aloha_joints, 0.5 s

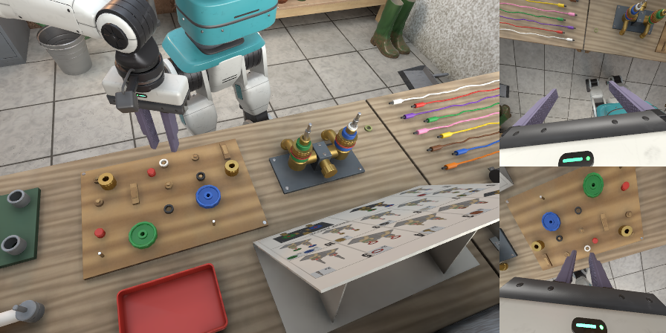R joints 113 78 -112 119 -85 88 -97, 373 -365 941, 0 1 -100, -69 -73 -1, 32. L joints 144 50 -106 108 131 -104 59, 341 228 1179, 0 0 -100, 0 -100 0, 128. Torso joints 355. Base. Camera 771 -459 1429, -43 36 -83, 57 82 6
[2.517, 0.874, -1.850, 1.892, 2.284, -1.822, 1.025, 1.00, 1.980, 1.367, -1.954, 2.068, -1.488, 1.542, -1.699, 0.25, 0.355, 0.000, 0.000, 0.000]

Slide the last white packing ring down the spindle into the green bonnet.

[2.517, 0.874, -1.851, 1.892, 2.283, -1.823, 1.026, 1.00, 1.895, 1.406, -1.993, 2.075, -1.575, 1.456, -1.676, 0.25, 0.355, 0.000, 0.000, 0.000]
